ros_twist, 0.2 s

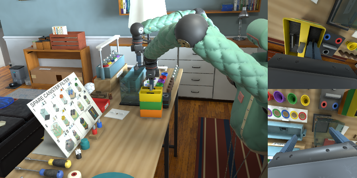R 640 -476 247, 0 0 -100, 0 100 0, 110. L 589 -250 152, -1 0 -100, -25 -97 0, 4. Base. Camera 755 1066 717, -4 -92 -39, -100 7 -5

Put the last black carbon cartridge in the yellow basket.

right_twist: {linear: {x: 0.000, y: 0.000, z: 0.000}, angular: {x: 0.00, y: 0.00, z: 0.00}}
right_gripper: {position: 0.110}
left_twist: {linear: {x: 0.000, y: 0.000, z: 0.000}, angular: {x: 0.00, y: 0.00, z: 0.00}}
left_gripper: {position: 0.019}
cmd_vel: {linear: {x: 0.000, y: 0.000}, angular: {z: 0.00}}
